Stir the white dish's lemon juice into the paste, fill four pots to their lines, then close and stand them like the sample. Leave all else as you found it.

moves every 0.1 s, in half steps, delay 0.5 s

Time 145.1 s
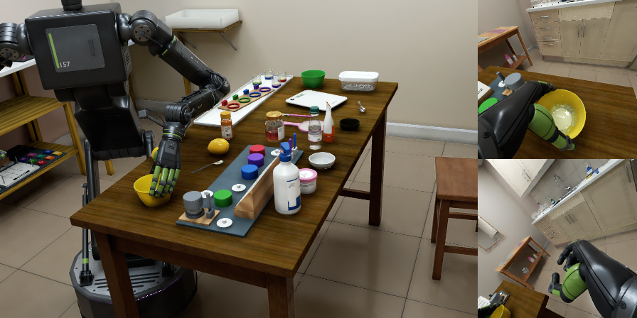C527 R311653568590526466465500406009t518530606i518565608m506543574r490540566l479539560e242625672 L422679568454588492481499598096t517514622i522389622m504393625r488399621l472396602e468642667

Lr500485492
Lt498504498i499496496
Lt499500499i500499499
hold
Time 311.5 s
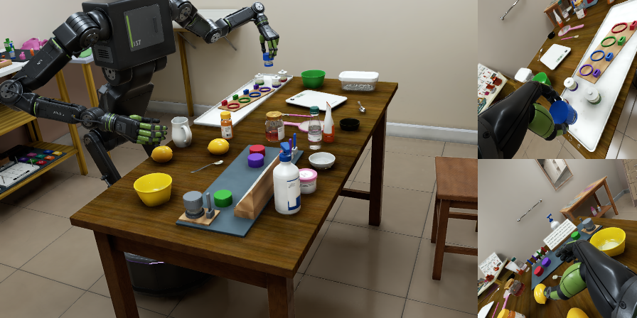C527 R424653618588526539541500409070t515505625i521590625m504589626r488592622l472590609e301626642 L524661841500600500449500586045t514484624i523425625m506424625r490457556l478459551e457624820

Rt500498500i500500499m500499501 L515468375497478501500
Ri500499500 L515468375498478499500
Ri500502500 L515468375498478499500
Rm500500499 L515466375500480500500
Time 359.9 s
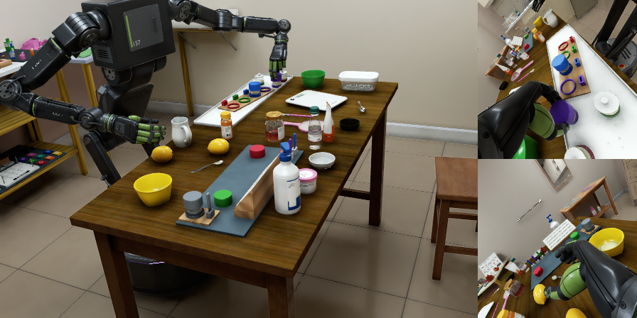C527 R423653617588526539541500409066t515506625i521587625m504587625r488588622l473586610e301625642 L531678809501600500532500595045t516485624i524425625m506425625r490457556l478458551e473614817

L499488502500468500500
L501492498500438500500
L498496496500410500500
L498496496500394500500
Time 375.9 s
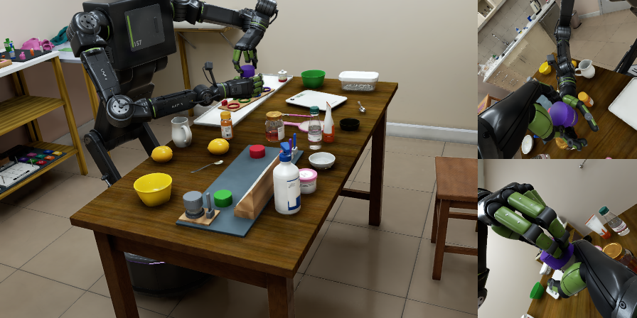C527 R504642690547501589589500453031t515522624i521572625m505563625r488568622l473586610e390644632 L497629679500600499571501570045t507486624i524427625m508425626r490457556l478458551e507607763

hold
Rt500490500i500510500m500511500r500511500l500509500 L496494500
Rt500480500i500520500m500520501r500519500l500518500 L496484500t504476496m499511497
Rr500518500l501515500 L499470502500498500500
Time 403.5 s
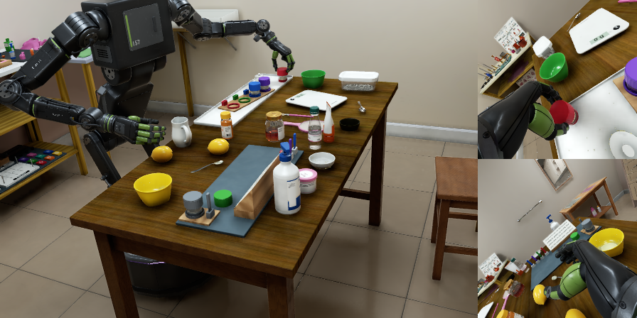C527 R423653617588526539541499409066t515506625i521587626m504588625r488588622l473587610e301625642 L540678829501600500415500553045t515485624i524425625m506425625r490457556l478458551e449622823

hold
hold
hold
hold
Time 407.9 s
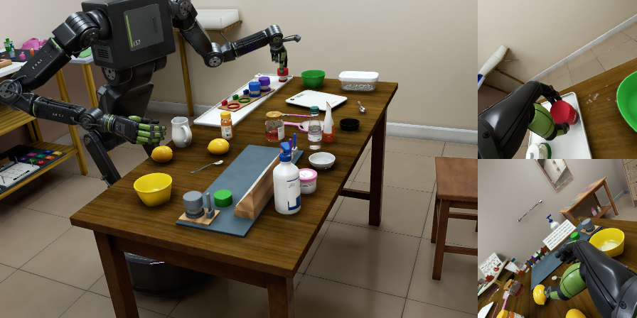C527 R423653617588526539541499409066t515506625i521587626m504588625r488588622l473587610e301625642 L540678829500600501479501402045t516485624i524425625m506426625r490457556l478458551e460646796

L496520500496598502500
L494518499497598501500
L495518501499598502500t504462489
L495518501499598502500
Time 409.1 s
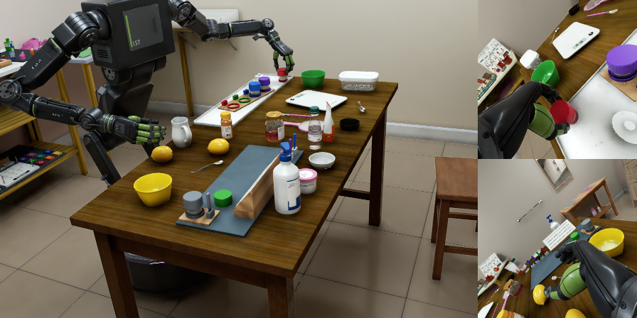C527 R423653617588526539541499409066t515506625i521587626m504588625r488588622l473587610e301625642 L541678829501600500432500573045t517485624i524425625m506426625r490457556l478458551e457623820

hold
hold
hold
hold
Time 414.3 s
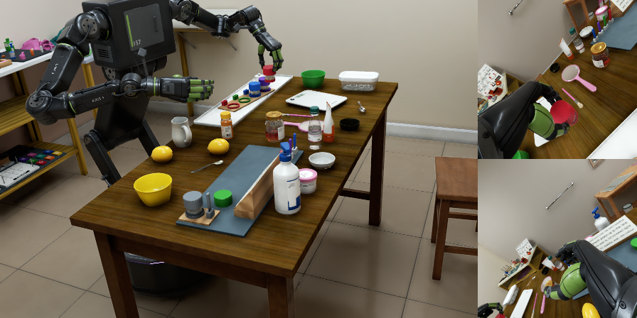C527 R461622626573519566567500426066t515506625i521587626m504588625r488588622l473587610e336629614 L521646733500600501426499567045t516485624i524425626m505426625r490457556l478458551e471620814

R563530559506460497500 L450476402500478500500e549534348
R552546551508458498500 L449474401500478500500e551502352
R532558532508460498500 L454476411501480498500e558454383
R518566520506464497500 L459480423501482498500e566410411
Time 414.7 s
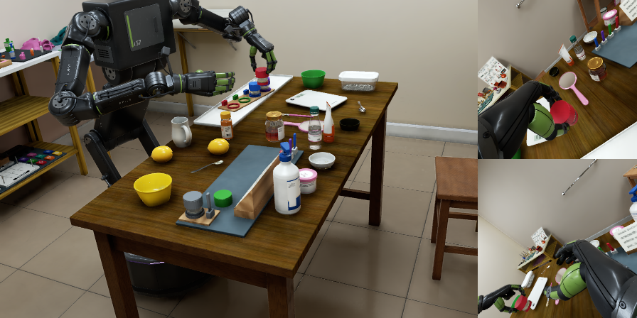C527 R478621641555514582583500444066t515506625i521587626m504588625r488588622l473587610e355630610 L512642714500600500416500554045t516485624i524425626m505426625r490457556l478458551e485622801

R512572516506466497500 L462488430500482500500e558396420
R509578521506464497500 L461498431499480502500e538406411
R505572528505468499500 L464504435499480502500e519428412
R500554537504476500500 L472510449500484500500t501462489e506454430
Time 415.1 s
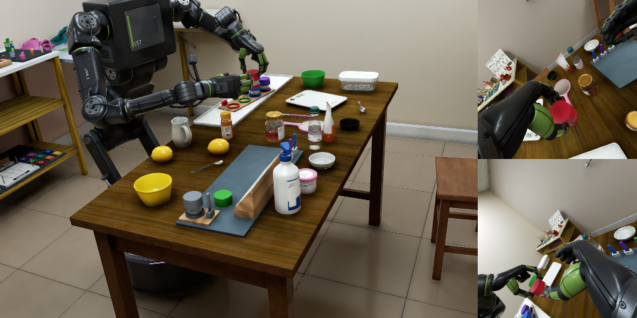C527 R490627652532509594595501467066t515506625i521587626m504588625r488588622l473587610e376638619 L504638696499600500409499541045t516485624i524425626m505426625r490457556l478458551e495629771

R496532539502486501500 L478512466500488500500e500472452
R496512535500494500500 L486506485e500484477
R494502527 L491502495e499492490
R495498516 Le501494498
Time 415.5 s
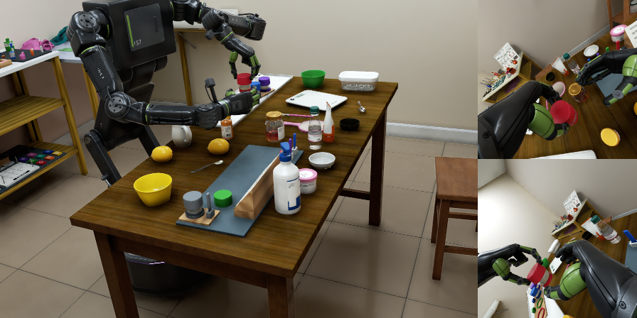C527 R492645657502502600600500498066t515506625i521587626m504588625r488588622l473587610e392639628 L495636678500600500403500526045t516485624i524425626m505426625r490457556l478458551e506610751

hold
hold
hold
hold
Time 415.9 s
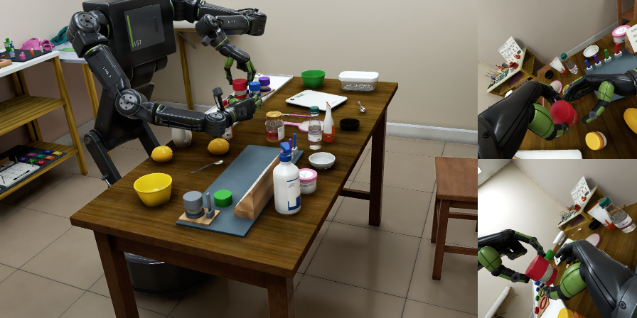C527 R492651664493500600600500507066t515506625i521587626m504588625r488588622l473587610e400639634 L491638672500600500402500519045t515485624i524425626m505426625r490457556l478458551e507602740

hold
R496496502 L496496502
R495494504
L496498502
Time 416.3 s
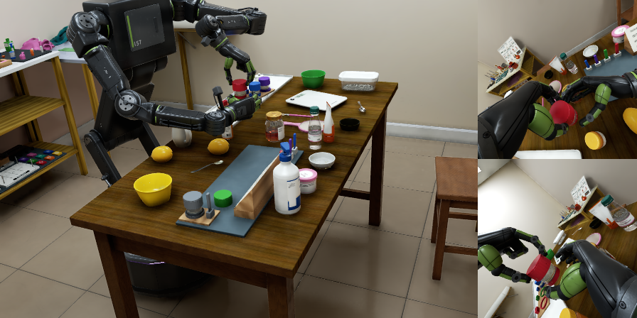C527 R492651666493500600600500507066t515506625i521587626m504588625r488588622l473587610e399640634 L491639672499600500402499519045t515485624i524425626m505426625r490457556l478458551e507601740

hold
hold
hold
R496498507t500505500i500496500m500495500r500495500l500499499
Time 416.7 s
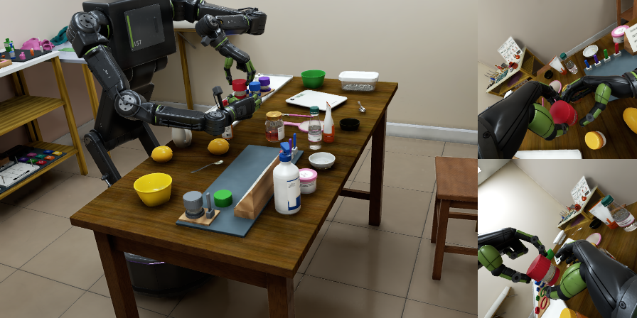C527 R492651666493500600600500507066t515506625i521587626m504588625r488588622l473587610e399640634 L491639672499600500402499519045t515485624i524425626m505426625r490457556l478458551e507601740

R494498518l500499499
R493498528i500496500m500495500r500495500l499500499
R492498534t500504500i500496500m500495500r500495500l499502499 Lt504463489i498520495
R490500541t500504500i500495500m500495500r500495500l499503498
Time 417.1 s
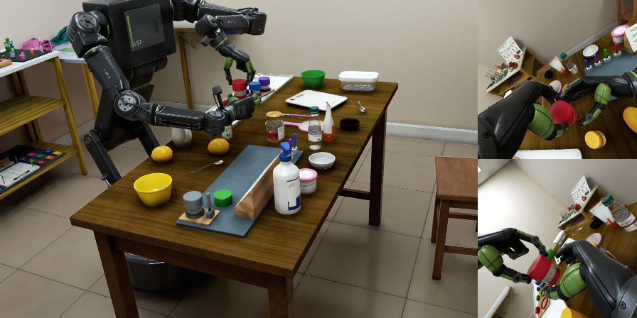C527 R491651666493500600600500507066t515506625i521587626m504588625r488588622l473587610e398640634 L491639672499600500402499519045t515485624i524425626m505425625r490457556l478458551e507602740

R489500542t500504500i500495500m500495500r500495500l499505498
R490500541t500504500i500495500m500495500r500495500l499508498
R492498537t500504500i500495500m500495500r500495500
R492498530t500504500i500495500m500495500r500495500
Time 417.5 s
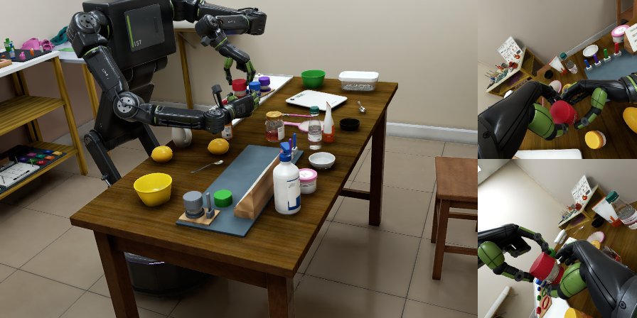C527 R491651670493500600600500507057t515511625i521583626m504582626r488582622l473583611e397642635 L491639672499600500402499519045t515485624i524425626m505426625r490457556l478458551e507602740

R494498522t500504500i500494500m500495500r500495500
Rt499504500i500494500m500495500r500495500
Rt499504500i500494500m500495500r500495500
Rt500504500i500494500m500494500r500494500
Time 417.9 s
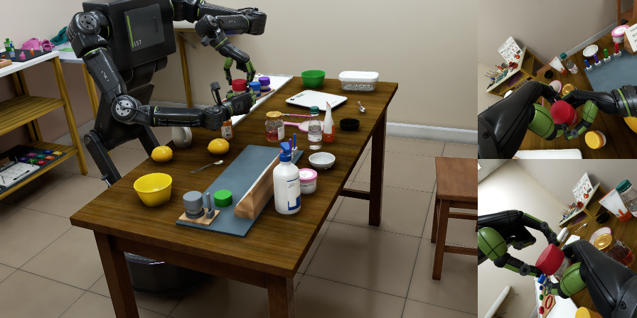C527 R489651679493500600600500507045t515516625i521577626m504576626r488576622l473587610e394645638 L491639672499600500402499519045t515485624i524425626m505426625r490457556l478458551e507602740

Rt500505500i500494500m500494500r500494500
Rt500505500i500494500m500494500r500494500
Rt500505500i500494500m500494500r500494500
Rt500505500i500499500m500494500r500494500
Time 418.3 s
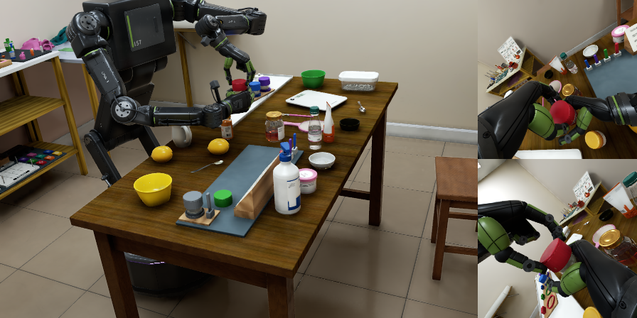C527 R489651683493500600600500507034t515520625i521570626m504569626r488569622l472590609e393647639 L491639672499600500402499519045t515485624i524425626m505426625r490457556l478458551e507602740

Rt500505500m500494500r500494500
Rt500505500m500494500r500494500
Rt500505500m500494500r500494500
Rt500505500
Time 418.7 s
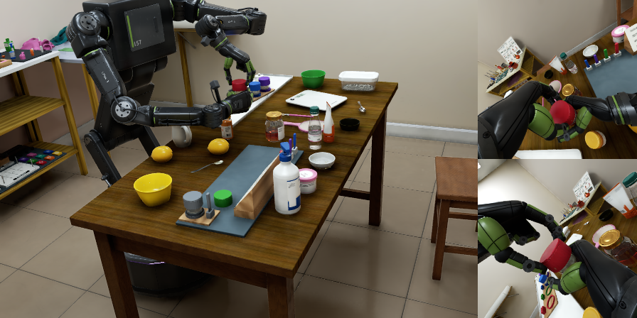C527 R489651683493500600600500507021t515526625i521562626m504562626r488562622l472590609e393647639 L491639672499600500402499519045t515485624i524425626m505426625r490457556l478458551e507602740

Rt500505500
Rt501511496i500492498m500497498r500499499
Rt504530486i499481493m501492495l500499500
Rt507543472i499472487m501487492l500498501
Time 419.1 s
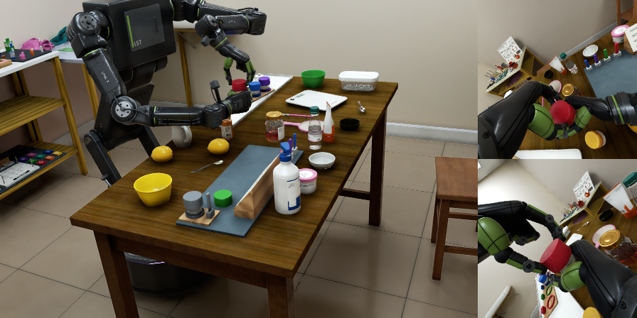C527 R489651683493500600600500507011t515532625i521562626m504554626r488555622l472590609e393647639 L491639672499600500402499519045t516485624i524425626m505426625r490457556l478458551e507602740

Rt506539473i499475487m501488493l500497501
Rt505534477m500492495l501497501
Rt505531479i499475486l501498500
Rl501500500
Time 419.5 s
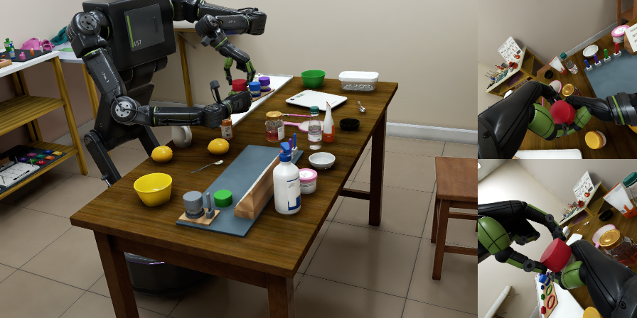C527 R489651683493500600600500507000t516540623i521559625m504550625r488551621l472590609e393647639 L491639672499600500402499519045t516485624i524425626m505426625r490457556l478458551e507602740

hold
hold
hold
hold
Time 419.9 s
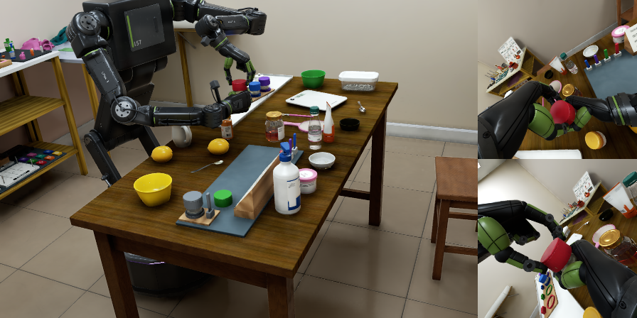C527 R489651683493500600600500507000t517548619i521555623m505541620r488551621l472587610e393647639 L491639672500600500402500519045t516485624i524425626m505426625r490457556l478458551e507602740

hold
Lt501462489m501519493
Rt503531480
L497498501500502500500t501460488i497522494m500520493
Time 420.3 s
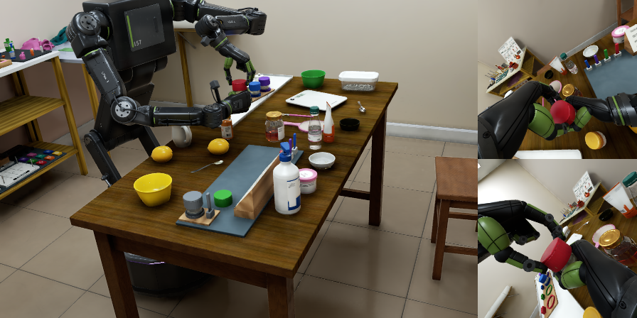C527 R489651683493500600600500507000t517548619i521555623m505541620r488551621l472587610e393647639 L491639672500600500402500519045t516485624i524425626m505426625r490457556l478458551e507602740

L497498501500520500500t503453483i497526493m499524491e510474519
L497498501500544500500t503452482i497526492m499524490
R497496501 L498496503500568500500t503451482e514472568
Rm500495497 L498498503501584503500t504450480i497527492m499525490
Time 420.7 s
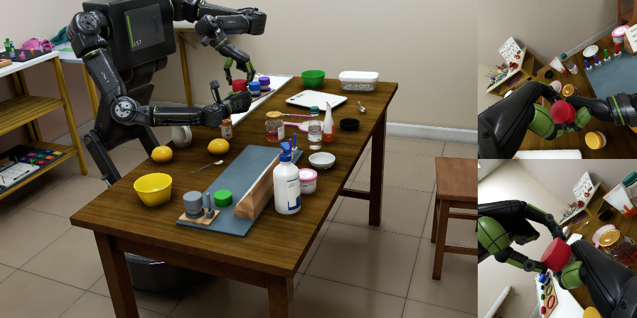C527 R489651683493500600600500507000t517548619i521555623m505541620r488551621l472587610e393647639 L491639672500600500402500519045t516485624i524425626m506426625r490457556l478458551e507602740

L497498501501592503500
R498498499 L497498501499594502500
L497498501499594502500
Rt503530481m500496497 L497498501499594502500
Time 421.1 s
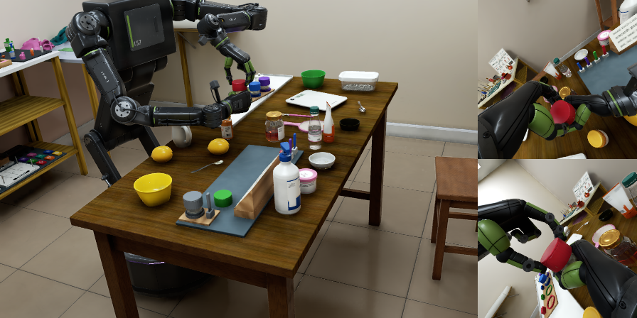C527 R489651683493500600600500507000t517548619i521555623m505541619r488551621l472587610e393647639 L491639672500600500408500540044t516485624i524425625m506426625r490457556l478458551e509598744

L497498501499590502500
L499496502499588502500
L499496502499586502500
L499496502499584502500
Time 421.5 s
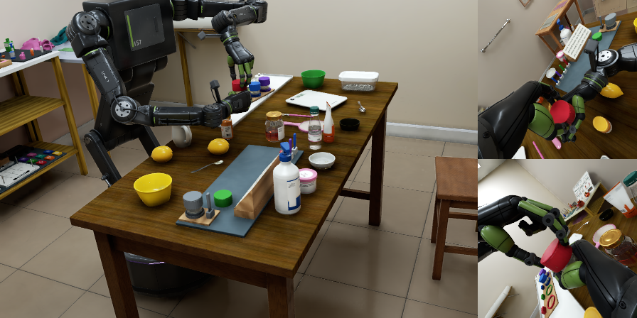C527 R489651683493500600600500507000t517548619i521555623m505540619r488551621l472587610e393647639 L491639672500600500453500588044t516485624i525425626m505426625r490457556l478458551e510595762

L497498501500586500500
L497496501500592500500
Rt502529482i498475486m500496497 L497496501500594500500
L499496502500594500500e500504419
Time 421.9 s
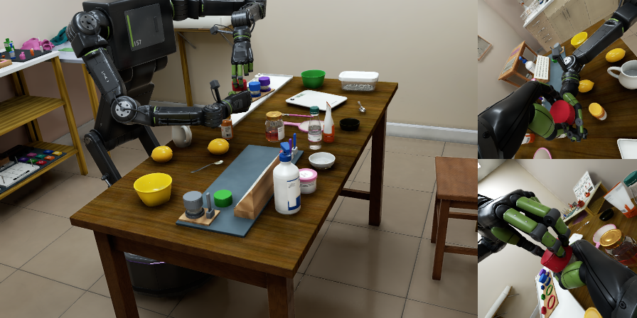C527 R489651683493500600600500507000t517548619i521555623m505540619r488551621l472587610e393647640 L491639672500600500516500599044t516484624i525425626m505426625r490457556l478458551e510593769

L499496502500584500500
L499496502500560500500
L499496502500542500500
L499496502501536498500e497490461
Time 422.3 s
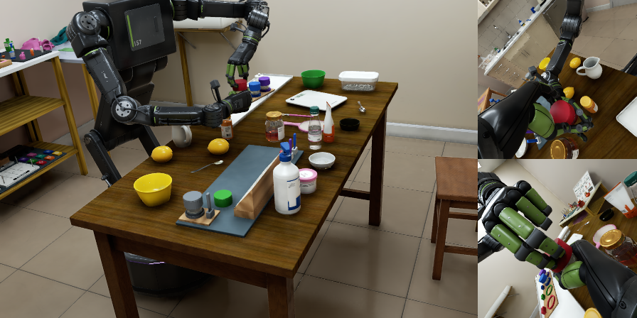C527 R489651683493500600600500507000t517548619i521555623m505540618r488551621l472587610e393646639 L490639672500600500566500575044t516484624i525425626m505426625r490457556l478458551e510595762

L499496502501538498500
L497496501501540498500e495486460
L499496502501540498500
L499496502501540498500
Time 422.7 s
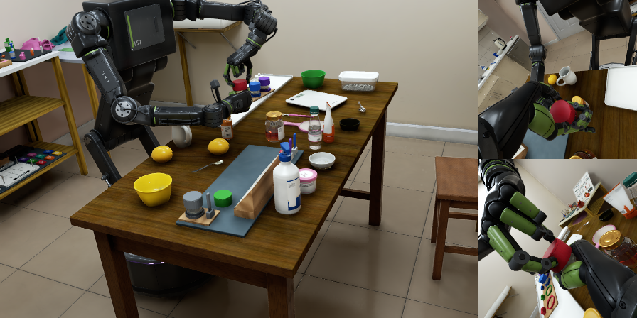C527 R489651683494500600600500506000t516548619i521555623m505540618r488551621l472587610e393646639 L490639672499600499597501524044t519484624i524425626m505426625r490457556l478458551e510596749

Rt502529483i498474485m500495497r500499500 L499496502501536498500
L499496502501526498500t496450480i497529491m501524491
L499496502503518499500
L501496503503514499500
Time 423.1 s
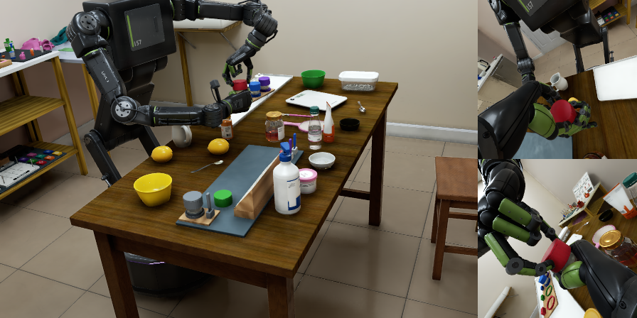C527 R489651683494500600600500506000t516548619i521555623m505540618r488551621l472587610e393646639 L490639672499600499600501497043t522484624i524425626m504427625r490457556l478458551e509594742

L501498503501516498500t493450480
L499498502501516498500
L499496502501516498500t491450480
Ri498473485r500499500 L501496503501516498500e497486485
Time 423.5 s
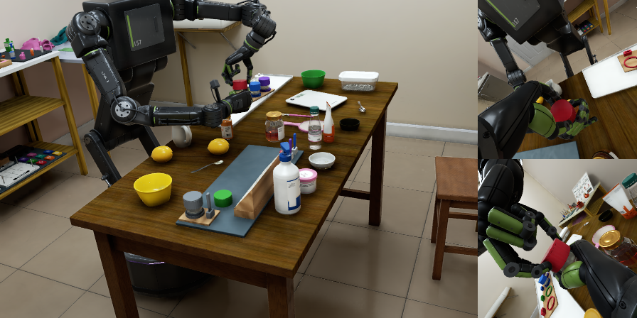C527 R489651683494500600600500506000t516548619i521555623m505539618r488550621l472587610e393647639 L490639672499600499597501477043t524484624i523424626m504428625r490457556l478458551e508594736

L501496503503516499500
L499496502503518499500
L499498502501518498500t489450480e496488484
Rm500497499 L501498503501516498500
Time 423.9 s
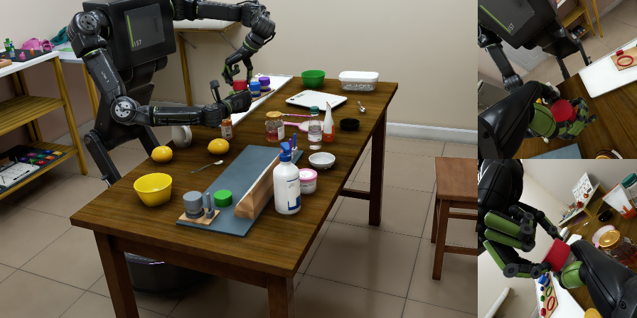C527 R489651683495500600600500505000t516548619i521555623m505539618r488550621l472587610e393647639 L490639672499600499595501469043t525484624i523424626m504428625r490457556l478458551e507594734

L501496503501520498500e496484484
L498498503503532499500e492480474
L498496503503532499500e492476474
L497496501501520498500
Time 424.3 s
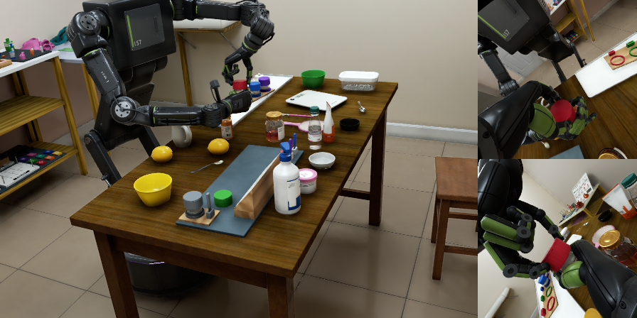C527 R489651683495500600600500505000t516548619i521555623m505539618r488549621l472587610e392647639 L490639672499600499591501459043t524484624i523424626m504428625r490457556l478458551e507592732

Lt492450480
hold
hold
Ri498472484
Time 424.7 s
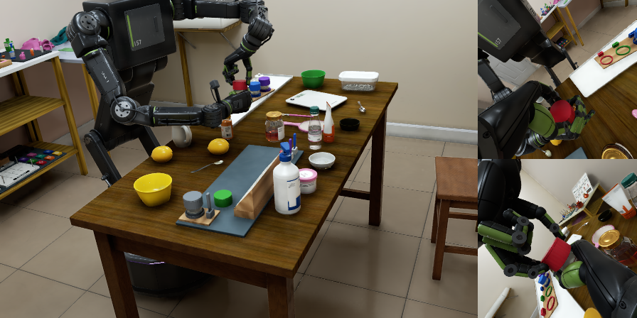C527 R489651683495500600600500505000t516548619i521555623m505539618r488549621l472587610e392647639 L490639672499600499584500446043t521484625i523424626m504427625r490457556l478458551e506589729

Lt491450480
hold
hold
hold
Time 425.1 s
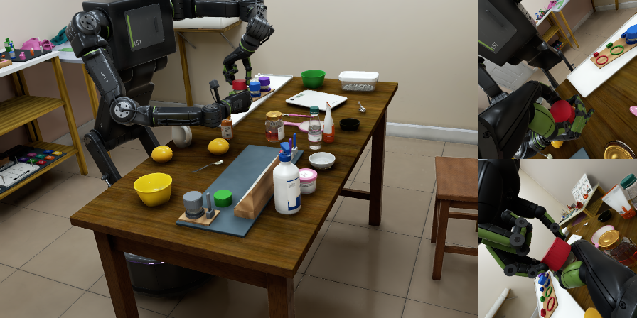C527 R489651683495500600600500505000t516548619i521555623m505539618r488549621l472587610e392647640 L490639672500600499582500443043t521484625i523424626m504427625r490457556l478458551e506587728

Lt490450480i499529492
hold
hold
hold
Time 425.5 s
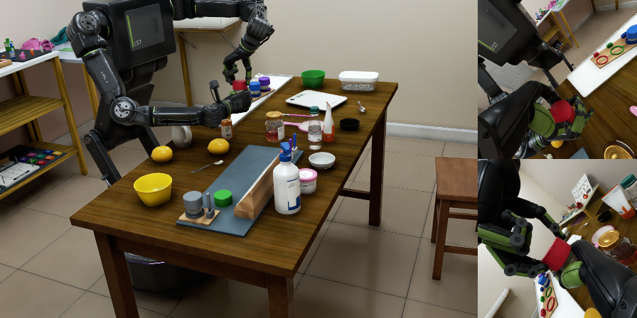C527 R489651683496500600600500504000t516548619i521555623m505539618r488549621l472587610e392647640 L490639672500600499582500443044t520484625i523424626m504427625r490457556l478458551e506587728

Ri498471483
hold
hold
hold
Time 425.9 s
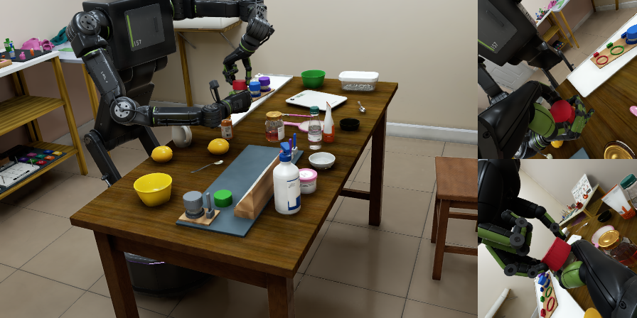C527 R489651683496500600600500504000t516548619i521555623m505538618r488549621l472587610e392647640 L490639672500600499582500443044t520484625i524425626m504427625r490457556l478458551e506587728

Rt502525486i498475486m500498499 Lt490451480i497526492m502524491
Rt501511495i499489495m500499499 Lt488457485i498523494m502521493
Rt500499500i500501500m500501500r500501500l500501500 Lt486461487i498521495m502519494
Rt500497500i500502500m500503500r500503500l500503499 Lt488465489i498519495m502518494
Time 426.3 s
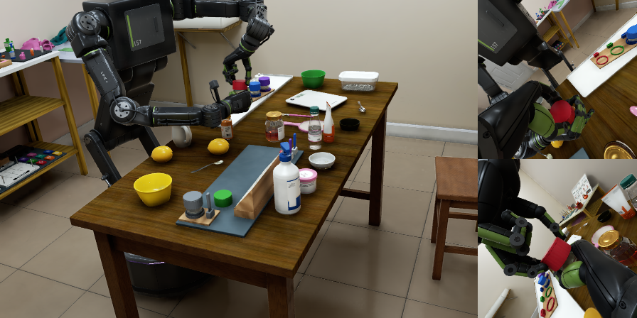C527 R489651683496500600600500504000t516548619i521555623m505538618r488549621l472587610e392647640 L490639672500600499582500443044t519485625i525425626m504427625r490457556l478458551e506587728

Rt499496500i500504500m500505500r500505500l500505498 Lt501468492i497515496m501519494
Rt498485503i500511501m500517503r500513501l500509497 Lt511471494i497512497m499519494
Rt498478505i500514502m500522506l500507497 L497498501500502500500t515472495
Rt497475505i499514501m500517505r500507500l500503499 Lt516472496i497511498m498520494
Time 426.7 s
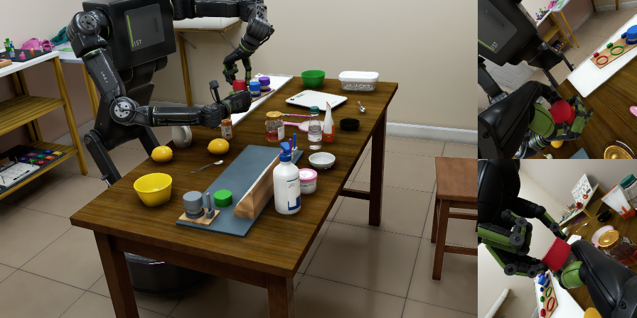C527 R489651683495500600600500505000t516547620i521556623m505539618r488549621l472587610e392647640 L490639672500600499582500443044t514484624i526426626m505426626r490457556l478458551e506587728

Rt499491502i499503500m499512503r500507500l500499501 Lt514471495m498519494
Rt500500501i500495500m499507502 Lt511471494m498518494
Rl500495501 Li497513497m499516495
Rl500494501 Lt504471494
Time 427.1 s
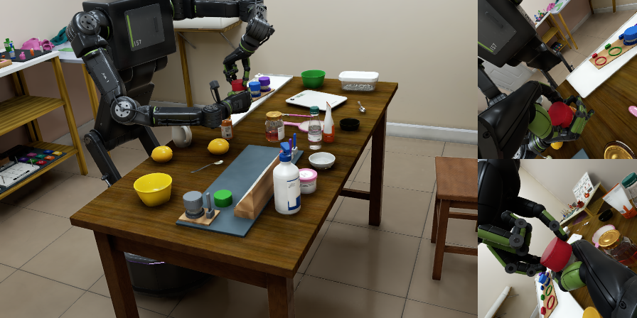C527 R489651683494500600600500506003t516539621i522565624m505550620r488558622l472592608e393646639 L490639672500600500581500441043t502484623i526428626m508424626r490457556l478458551e506587727

Ri500498500l500492501
Rl500491500 Lt504471494
Rl500492500
Rl500490500
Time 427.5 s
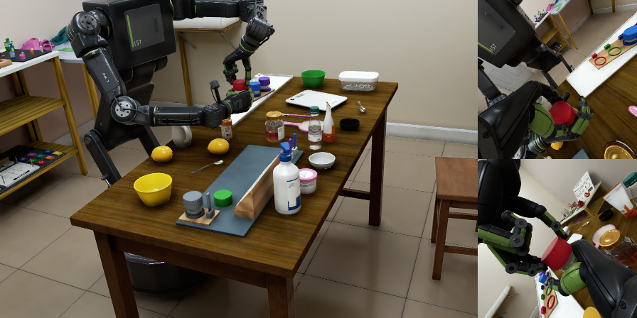C527 R489651683493500600600500507029t515524624i521571625m504565624r488566622l472592608e393646639 L490639672500600500581500441045t514486625i526426626m506426626r490457556l478458551e506587727

Rl500491500
Lt505471494
hold
hold
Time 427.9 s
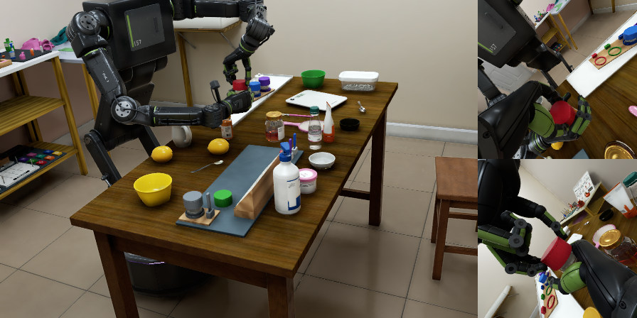C527 R489651683493500600600500507026t515526625i521567625m504567625r488568622l472582610e393646639 L490639672500600500581500441045t515486625i525426626m506426626r490457556l478458551e506587727

hold
hold
hold
Ri499499500
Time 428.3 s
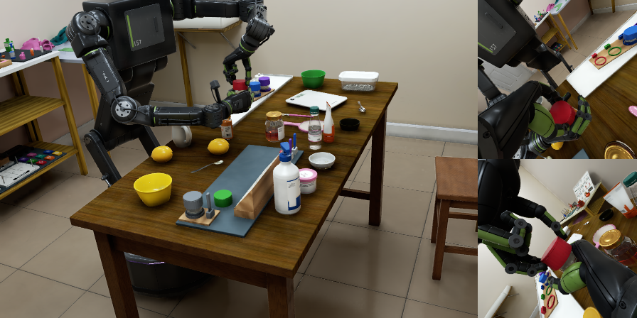C527 R489651683493500600600500507026t515526625i521567625m504567625r488568622l472570609e393646639 L490639672500600500581500441045t517486625i525426626m506426626r490457556l478458551e506587727

hold
hold
Rt500488500i500512500m500512500r499512500l500512500 L497486501
Rt500480499i500524499m500520500r500518500l500520500 L497474501e500476496
